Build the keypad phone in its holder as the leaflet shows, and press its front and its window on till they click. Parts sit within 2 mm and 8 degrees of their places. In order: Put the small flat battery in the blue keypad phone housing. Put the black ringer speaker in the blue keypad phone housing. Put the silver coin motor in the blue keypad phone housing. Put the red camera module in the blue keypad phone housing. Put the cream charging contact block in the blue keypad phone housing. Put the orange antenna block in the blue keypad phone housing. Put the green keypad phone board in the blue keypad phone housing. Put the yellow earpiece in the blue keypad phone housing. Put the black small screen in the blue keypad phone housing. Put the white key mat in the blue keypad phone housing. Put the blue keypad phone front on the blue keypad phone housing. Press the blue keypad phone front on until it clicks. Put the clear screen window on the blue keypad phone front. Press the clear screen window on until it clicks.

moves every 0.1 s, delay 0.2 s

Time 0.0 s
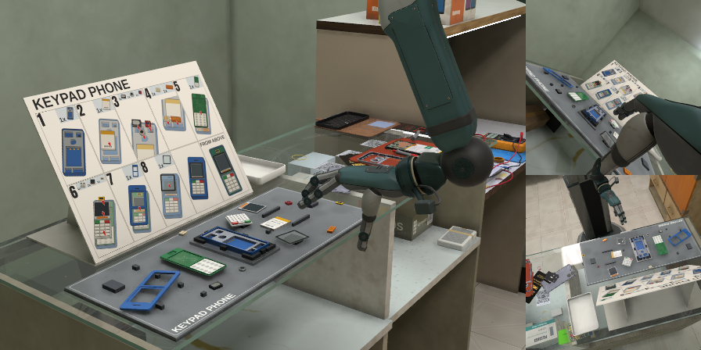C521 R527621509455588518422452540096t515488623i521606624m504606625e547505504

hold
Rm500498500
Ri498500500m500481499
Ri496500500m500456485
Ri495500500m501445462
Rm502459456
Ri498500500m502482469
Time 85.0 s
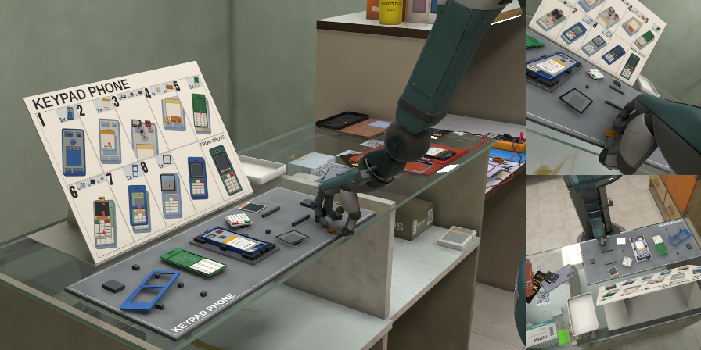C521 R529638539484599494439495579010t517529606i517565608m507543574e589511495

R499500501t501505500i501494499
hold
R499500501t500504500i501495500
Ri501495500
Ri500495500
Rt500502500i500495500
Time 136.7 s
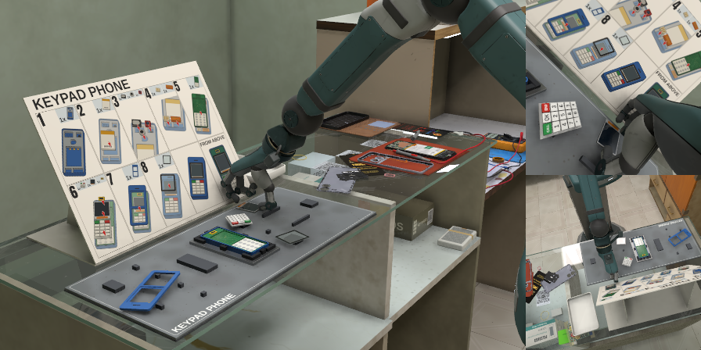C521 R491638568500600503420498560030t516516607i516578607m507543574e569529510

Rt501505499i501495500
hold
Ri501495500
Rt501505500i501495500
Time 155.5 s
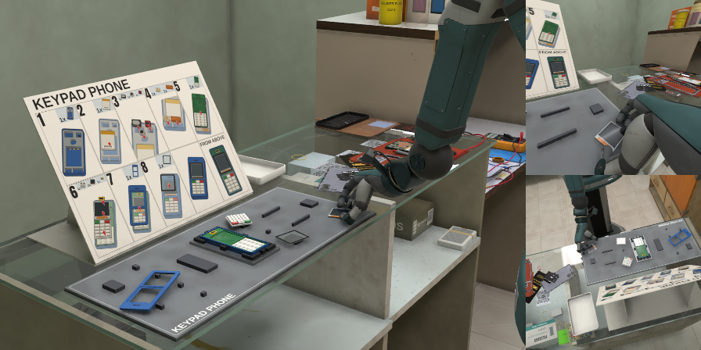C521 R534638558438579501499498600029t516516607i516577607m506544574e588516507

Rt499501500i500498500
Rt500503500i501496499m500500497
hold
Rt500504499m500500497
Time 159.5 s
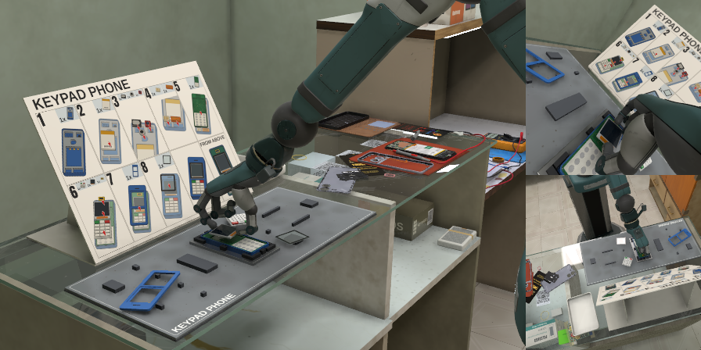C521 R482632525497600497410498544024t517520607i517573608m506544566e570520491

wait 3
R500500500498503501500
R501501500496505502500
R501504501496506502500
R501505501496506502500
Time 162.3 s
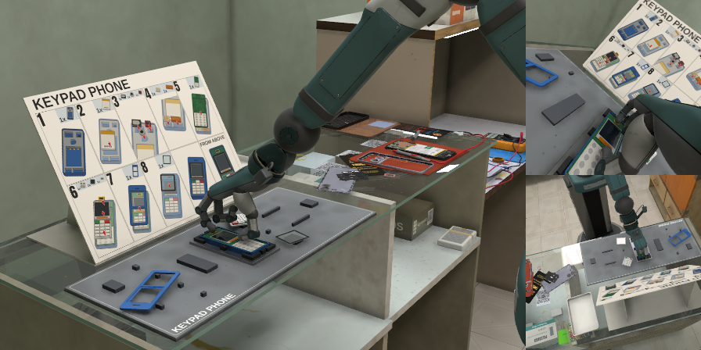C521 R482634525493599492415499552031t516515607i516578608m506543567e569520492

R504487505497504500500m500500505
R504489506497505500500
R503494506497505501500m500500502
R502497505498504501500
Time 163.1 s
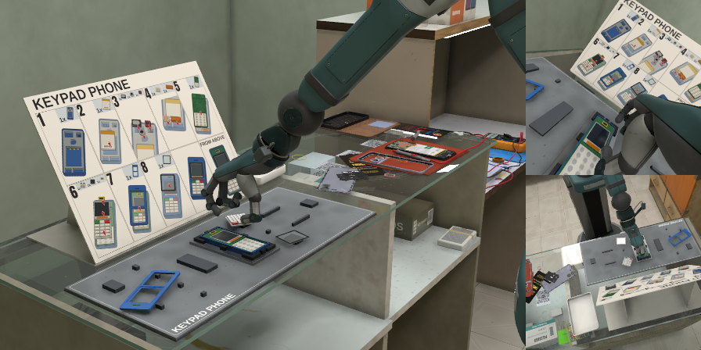C521 R484628527491599487420500560030t516516607i516578608m506543574e573517491

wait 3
R500499501502498500500t500501500i500498499
R500499503505495499500t500503500i500496499m500500498
R501499507509490499500t500501500i500499499m500501500
R502499510513485498500i500501500m500500501
R503500512518481497500
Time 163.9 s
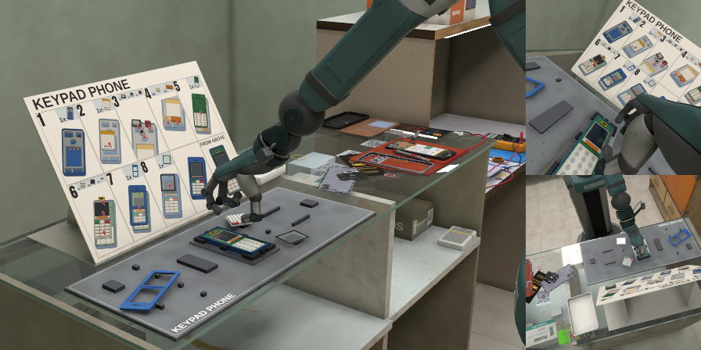C521 R484627528491599490418499558028t516517607i516576607m506543573e573517492

R503501514520479497500
R503502515522479496500
R503503515522479496500
R504503515523479496500
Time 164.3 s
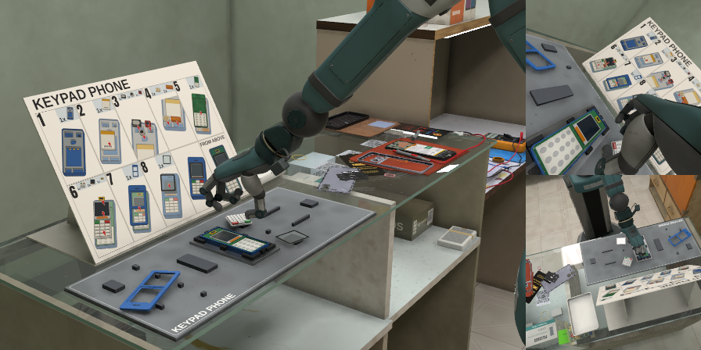C521 R485627533495599512406491534028t516517607i516576607m506543574e574517492

R504504514523480495500
R504506513521482495500
R503506512518485496500
R503506509513490497500
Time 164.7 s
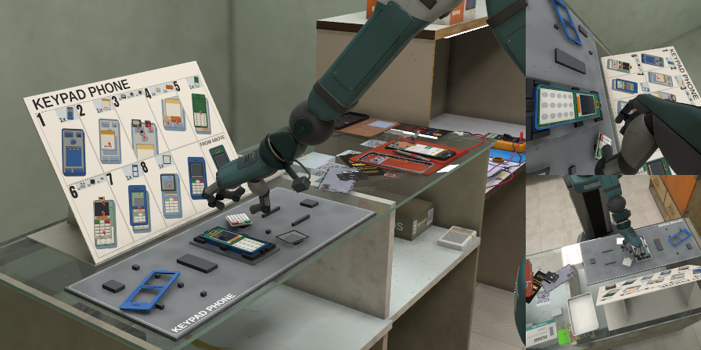C521 R486628541493591542400491501028t516517607i516577607m506543574e573518494

R502504506509494498500
R501502503504497499500
hold
R500500500500500500500
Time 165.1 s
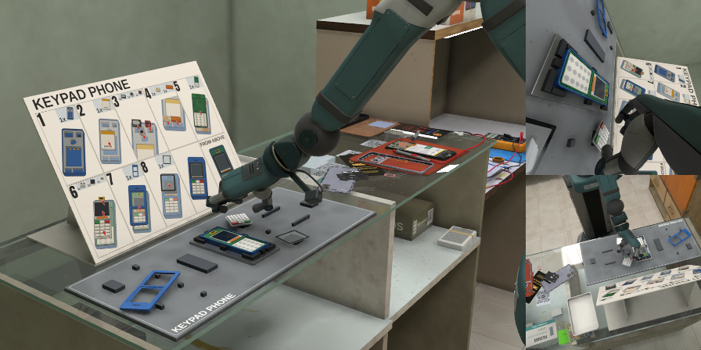C521 R487630545489581558401498484028t516517607i516577607m506543574e572520495

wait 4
R500500501
R499500502
R499503504
R499506505501500500500
R499509505
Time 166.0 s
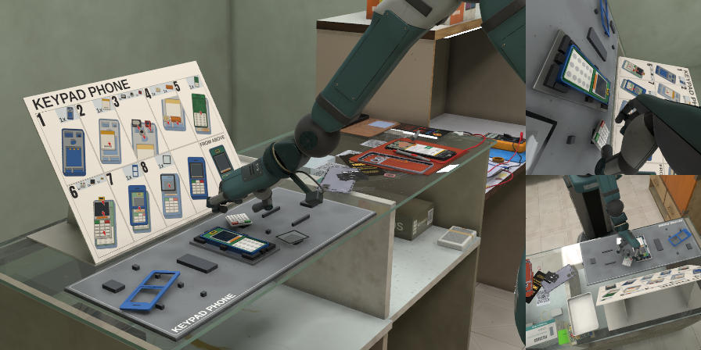C521 R487630546489580559401498483028t516517607i516577607m506543574e572520495

R499511503
R499510502
R499508501
R500504500
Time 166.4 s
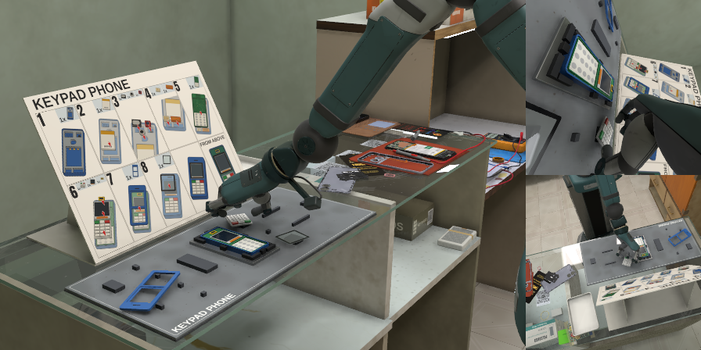C521 R487634547489580559401498483028t516517607i516577607m506543574e569522497

hold
hold
hold
Rt500506499i500495500
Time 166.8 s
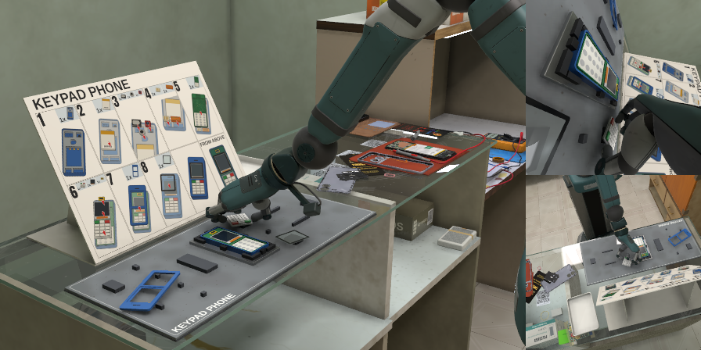C521 R486636548489580560401498484028t516517607i516577607m506543574e568523498

hold
hold
Rt500498500i500496501
Ri500496501
Rt500499500i500499500
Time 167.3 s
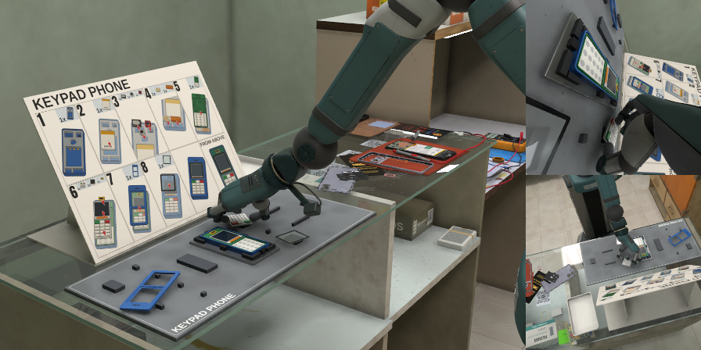C521 R487636548489580559401498484022t516521607i517572607m506543574e568523498

Rt500501499i500500499m500500497
hold
Rt500503499i500498499m500500497
Rm500500497
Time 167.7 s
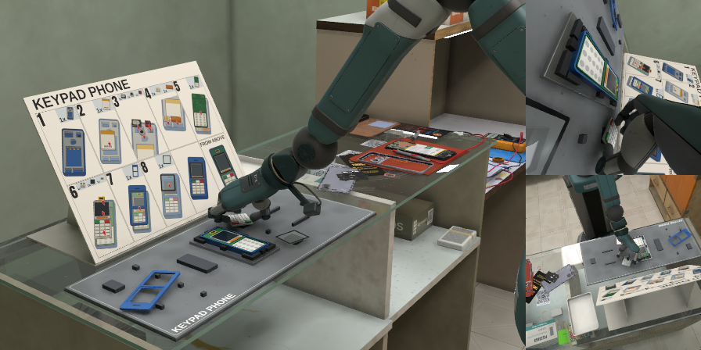C521 R486636547489580560401498483022t516519607i517570608m506543574e568523498

hold
Rt501502500m500500498
hold
R500500501496503499500
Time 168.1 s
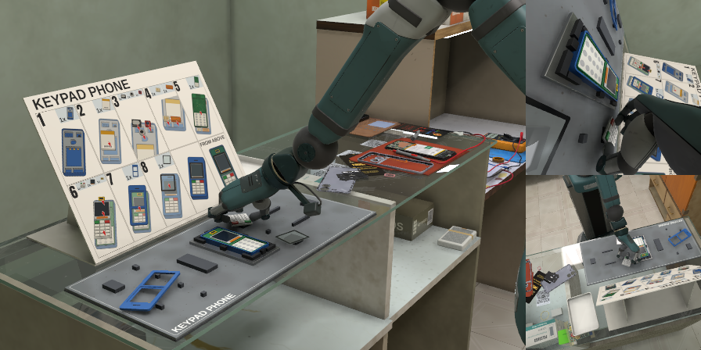C521 R487636548489580559401498483021t516521606i517571607m506543570e568523498

R501500501488509499500m500500499
R502500501482514499500
R503500500480518499500i501497499m500501498
R503500501480520501500t501503498i500496499
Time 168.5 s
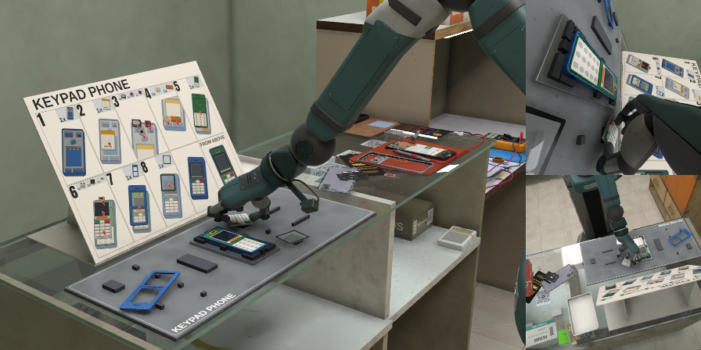C521 R487636548493584554401498489021t516521607i517571607m506543569e569523498

R501500502480522502500t500502499i500497500
R501500503480524504500
R501500503481525506500m500500501
R501501502482526507500
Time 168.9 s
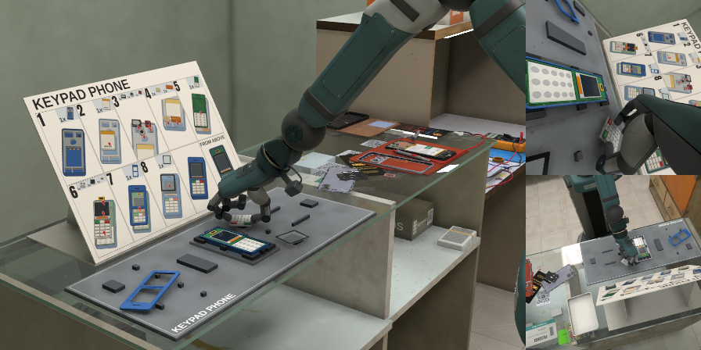C521 R488636547503596528402498518021t517521607i517571608m506544567e569523499

R501501501483526509500
R502502501484526510500i501496499
R502502502485526512500t500503499
R502502502486525514500m500500499
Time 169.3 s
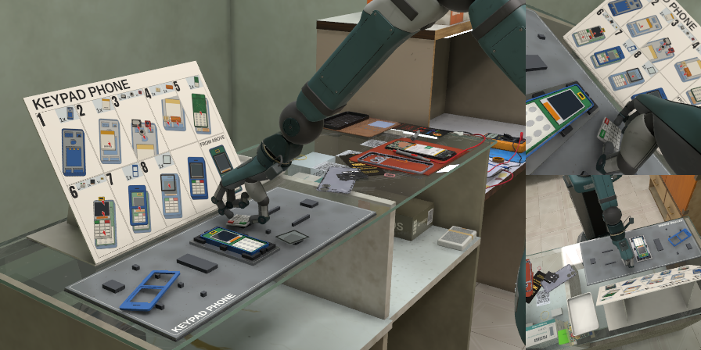C521 R488636546500600504413498548021t516522607i517571608m506544567e569523500

R502502501487525516500i500496499m500500498
R503502500487523517500t500503499
R503502500488521518500m500500498
R503503500490519519500
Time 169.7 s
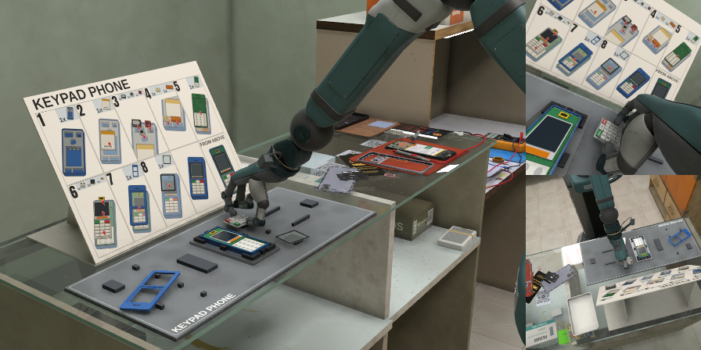C521 R488636546476596485440498580020t516522607i517570608m506544567e570523501

R503504500491517520500
R503503499494512516500
R502503499497506508500
hold
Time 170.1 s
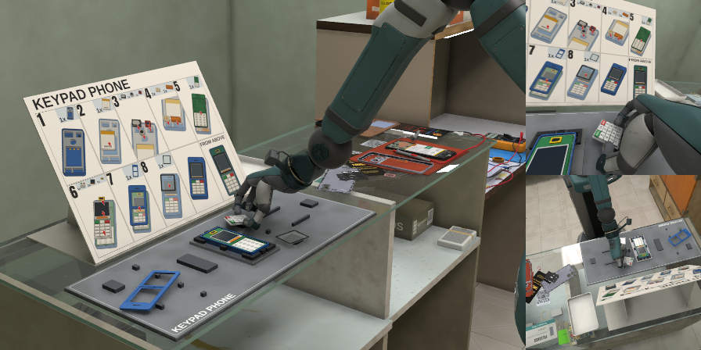C521 R487636546446582482465498594020t517522607i517570607m506544565e570523502

hold
R500500500500500500500
hold
hold
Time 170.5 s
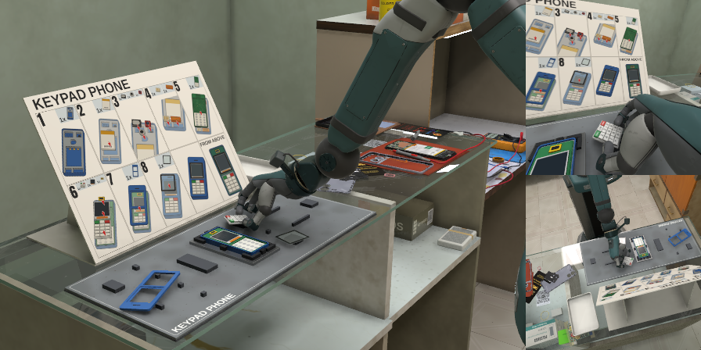C521 R487636546439578483470498596020t517522607i517570607m506544565e570524502

hold
R500500500
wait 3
Rt499503499
R500501500t499501499i500498499
R500502500t500499500i500501500
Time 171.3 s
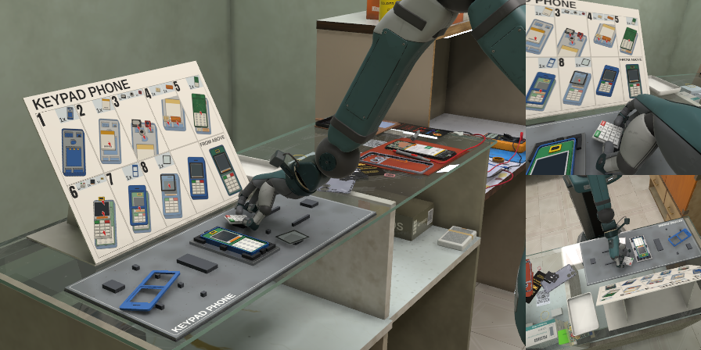C521 R487636546439578483470498596020t517522607i517570608m506544565e570524502

R501503500500500499500t500497500i500502500
Rt498495500i499505500
R500502499t497493501i498509500m500499503
Rt500496500i499508500m500499505
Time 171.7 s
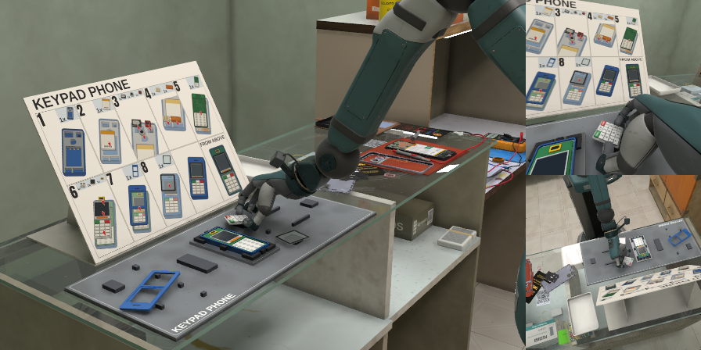C521 R487636546440578483470498595021t517521607i517571607m506544565e570524502

Ri500504500m500500506
Rt501500500i500500501m500500506
Ri500499500
R500499500m500500503
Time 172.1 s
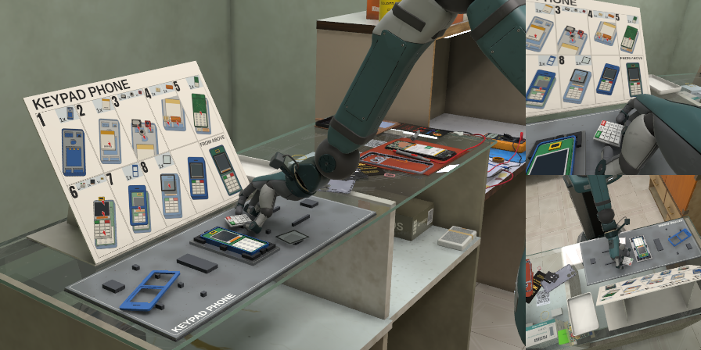C521 R487637546440578482470498595031t516515607i516580607m506543569e570524502

R500497500
R500496500
R500494500501499500500
R500492500502498499500
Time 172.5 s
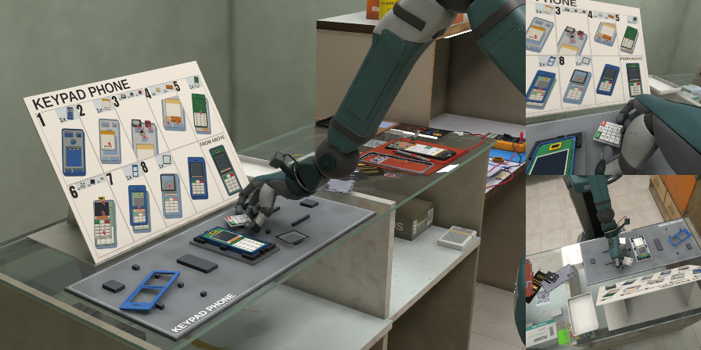C521 R487636546440578483470498595030t516516607i516579607m506544574e570524502

R500492500505495496500
R499493500509491493500
R499495499514486491500
R499497498518482488500
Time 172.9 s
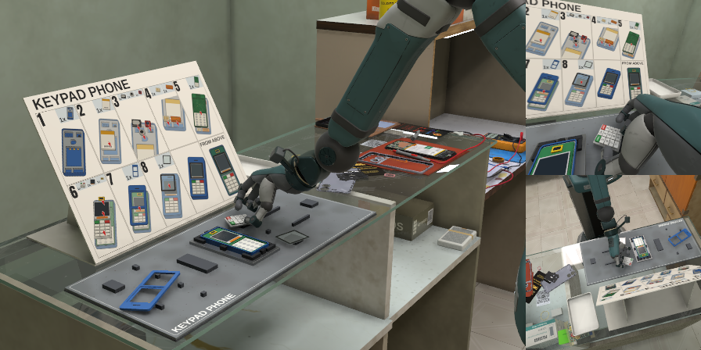C521 R487634546441579483468497595030t516516607i516579607m506544574e572522501

R499498497520480487500
R498497497520479486500
R498497497521479486500
R498497497521479487500
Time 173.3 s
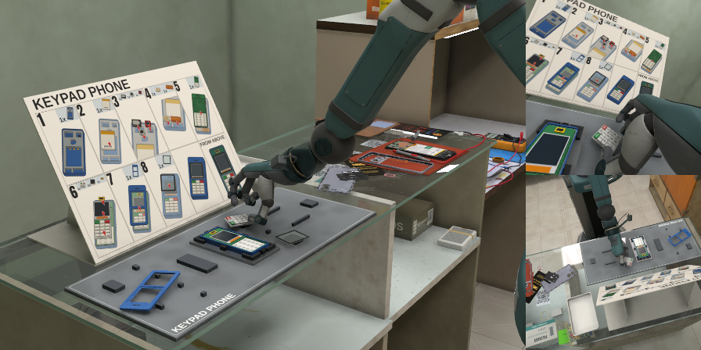C521 R488632546459591492444482581030t516516607i516579607m506544574e572521500

R499498497521479487500
R499499497521478487500
R499499496521478487500
R500499496521478487500
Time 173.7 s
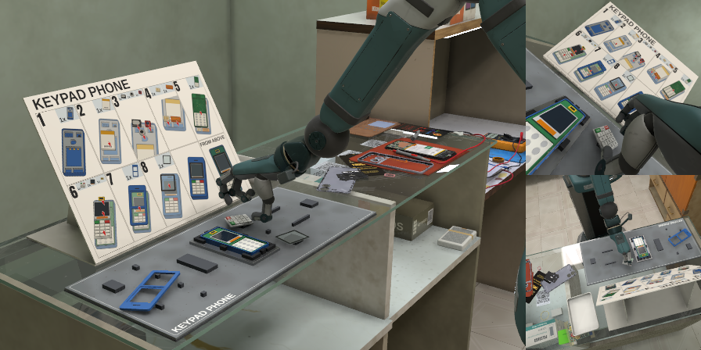C521 R488631545477597512419474553030t516516607i516579607m506544574e573520498

R500499496521478487500
R500500497521478487500
R500500497520480488500
R501500497518482490500
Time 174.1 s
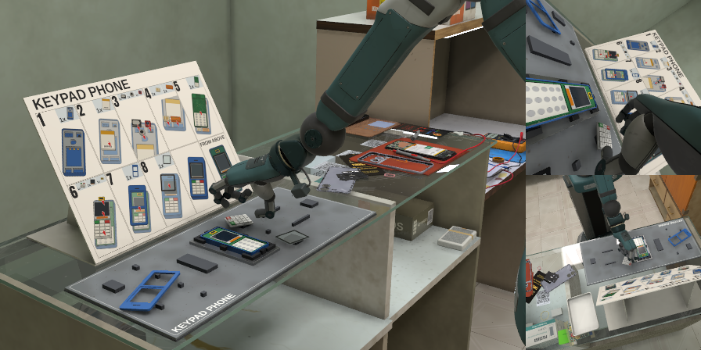C521 R488631545488593536403481517030t516516607i516579607m506544574e573519496

R501500498514486492500
R500500499509491495500
R500500499505495497500
hold
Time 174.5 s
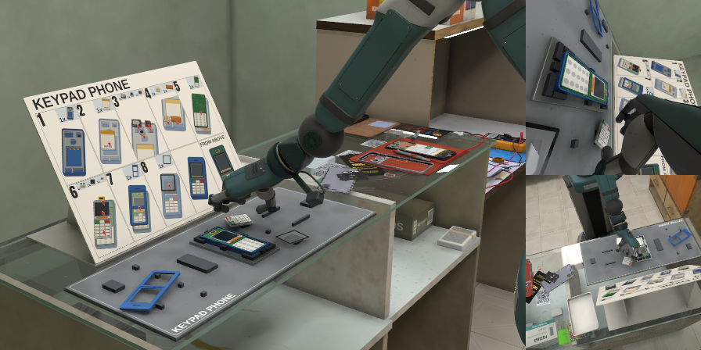C521 R488631545489582556401495488030t516516607i516579607m506544574e572519495

hold
hold
hold
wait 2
R499500501
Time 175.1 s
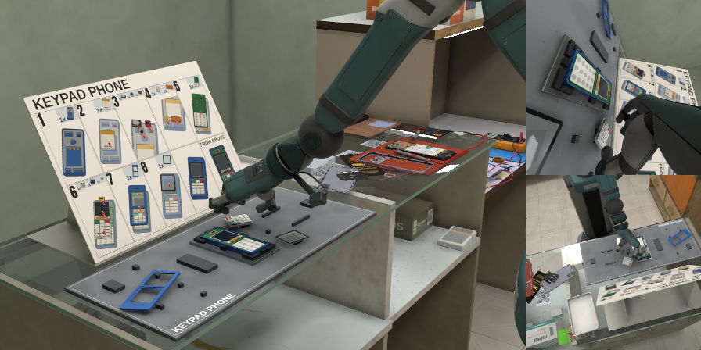C521 R488631544488580559401498483030t516516607i516579607m506544574e572519495

R498500503
R497503505
R496506506
R496509505501500500500
R497511503
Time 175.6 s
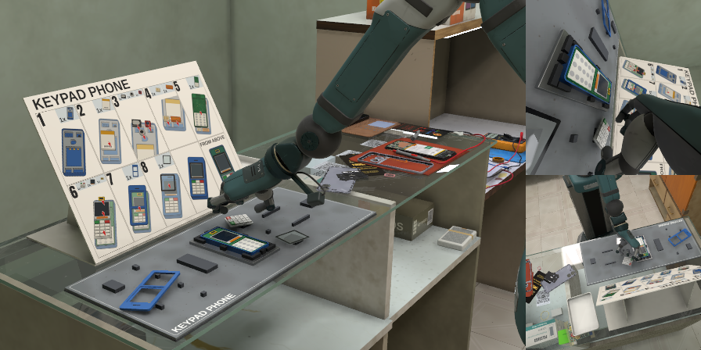C521 R488631546489580559401498483030t516516607i516579607m506544574e572520495

R499510501
R500508500
R500504500
hold
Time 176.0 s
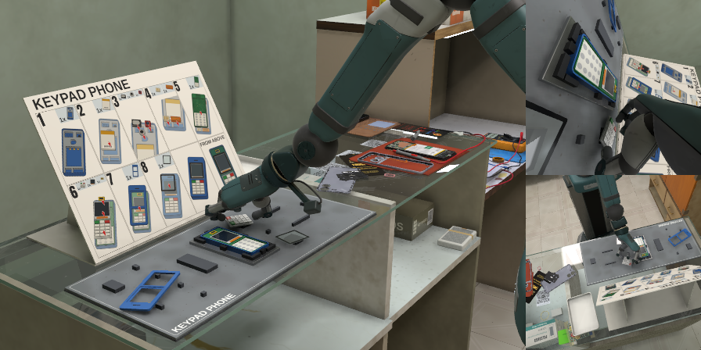C521 R486635547489580559401498483030t516516607i516579607m506544574e569522497

hold
Rt501504499i501495500
hold
Rt501505499i501495500
Rt500504500i500495500
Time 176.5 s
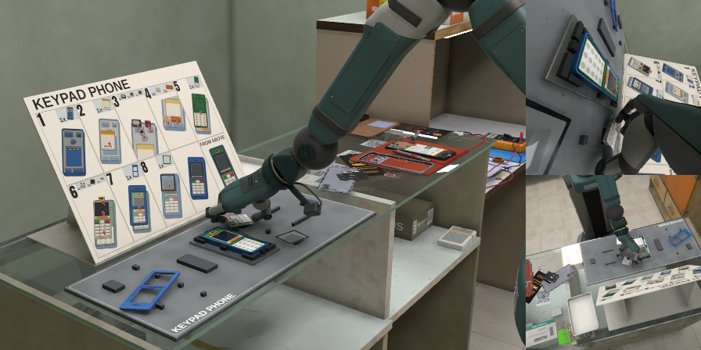C521 R486636547489580559401498483027t516517607i516576607m506544574e568523498

Rt500501500i499500500
Ri500498499m500500499
Rt500502499i500497498m500500497
hold
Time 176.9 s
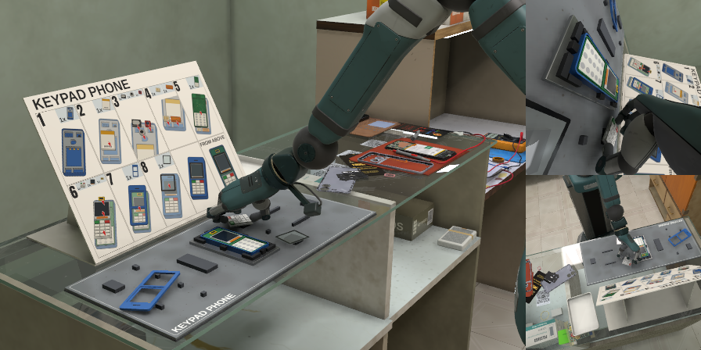C521 R486636547489580559401498483024t516520606i516574608m506544574e568523498

Rt500503499i500496499m500500497
Rm500500497
Rm500500497
R500500500498501500500m500500497
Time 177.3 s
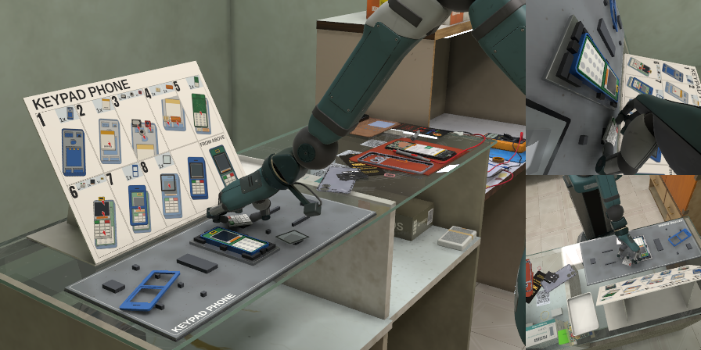C521 R486636547489580559401498483024t516520606i516574607m506544571e568523498

R501500501492506499500
R502499503485512498500m500500497
R503499503480517499500
R502500503479521500500t500501500i500497500m500501498
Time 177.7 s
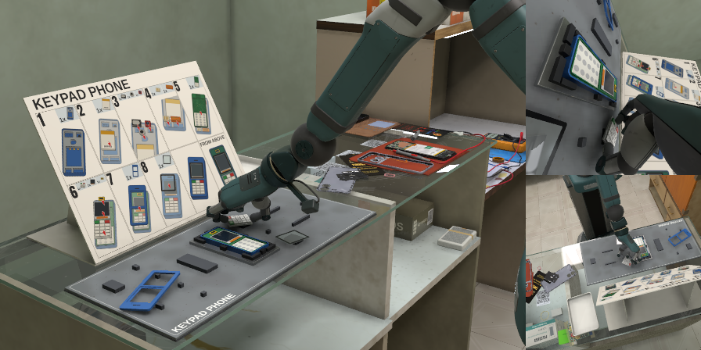C521 R487636547491582556401498487024t516520606i516574607m506544567e568523498

R502500502479523502500m500500501
R501500502479524504500
R501500502480525505500m500500502
R501501502482525507500
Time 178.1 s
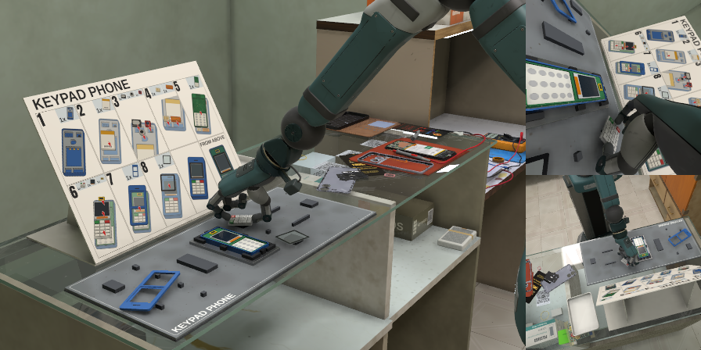C521 R488636547503596526402498520024t516520606i516573608m506544566e569523499

R501501502483525508500
R502501502484525509500
R502502502486524510500
R502502501488522511500
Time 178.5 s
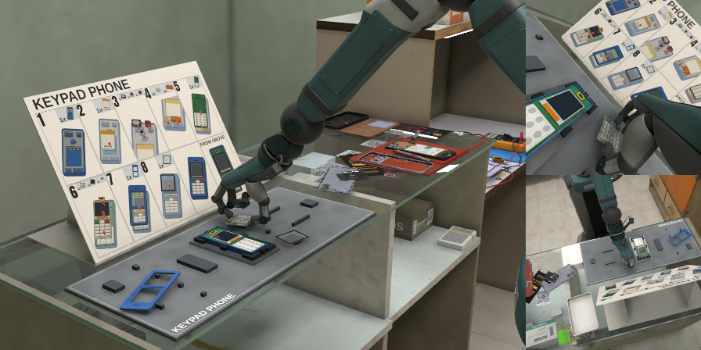C521 R488636546500600503413498550023t516520607i516573608m506544567e569523500

R502501501490519511500
R502501501491516510500t500503499i500497499
R501498500495509506500
R501495499498503502500i501496499m500500499
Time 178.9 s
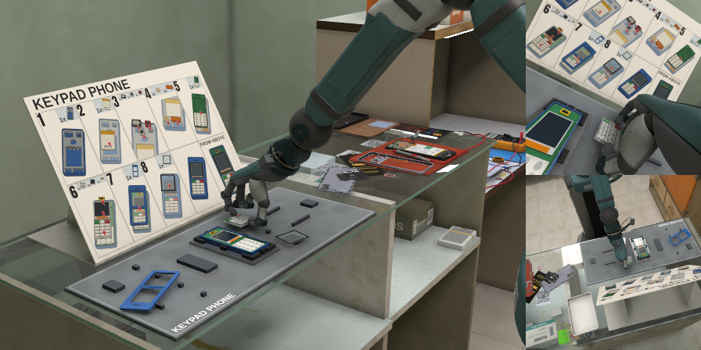C521 R488636546480597486436498577023t516520606i517573608m506544567e570523501

R501489493500499500500
R502486484501497499500i501497499
R503487469501493499500i500497499m500500501
R504491456501491499500
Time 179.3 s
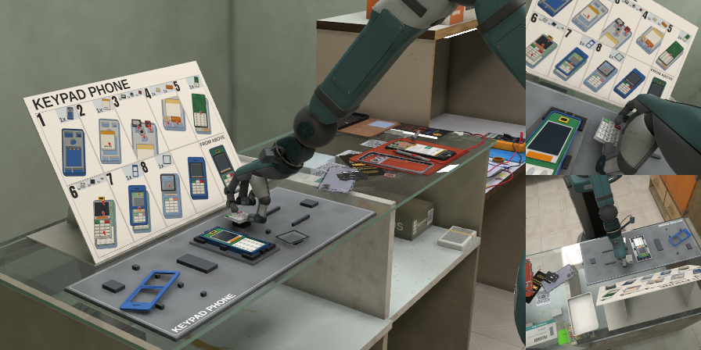C521 R488633544476596484439498580023t516520606i517573608m506544566e572521500

R505497448501489499500
R506502449501489498500
R504503461501491499500
R502503475500495499500i501496499
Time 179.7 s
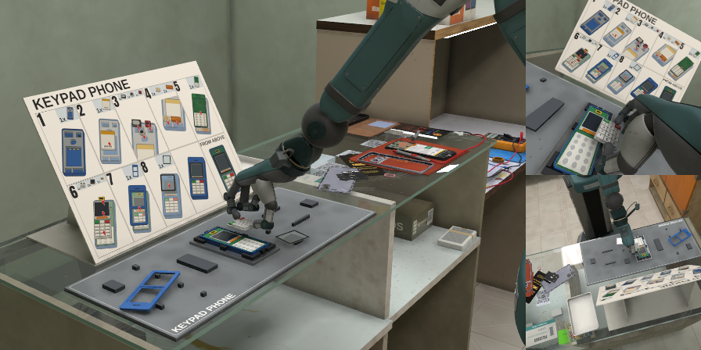C521 R491631526480597483429498571023t516521606i517573608m506544567e576516492

R500502487
R499501494500499500500
Ri500497499
hold
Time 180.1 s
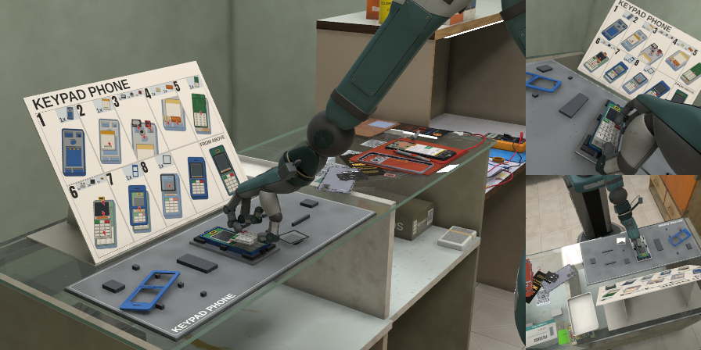C521 R492632517482597482425498566023t516521606i517573608m506544567e577514488

hold
hold
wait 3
R502502501
R503504502
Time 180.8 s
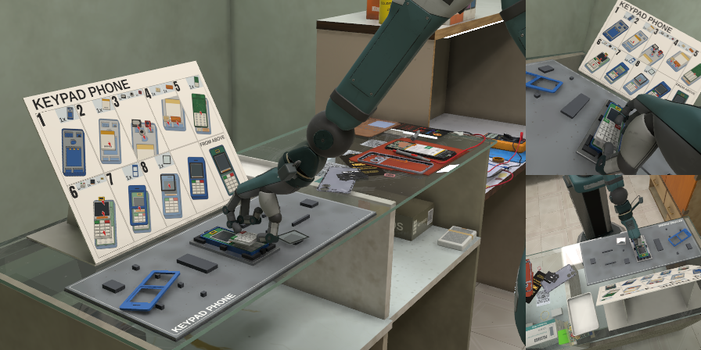C521 R492632517482597482425498566023t516521606i517573608m506544567e577514488

hold
R501501501
hold
hold
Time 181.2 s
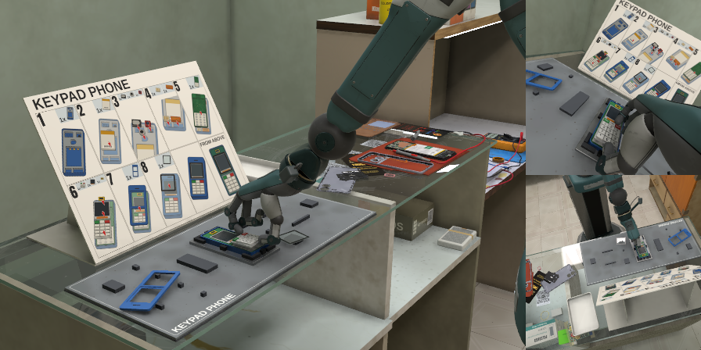C521 R492633518482597483425498566023t516521606i517573608m506544567e576515489

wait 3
R500500500500500499500
R500501501
R500502501
R500503501
R500503500
R500503500
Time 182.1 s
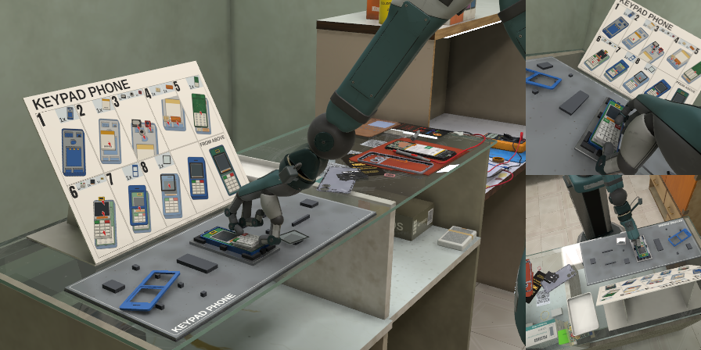C521 R493633518483597483425499566023t516521606i517573608m506544567e576515489

hold
R500501500
hold
hold
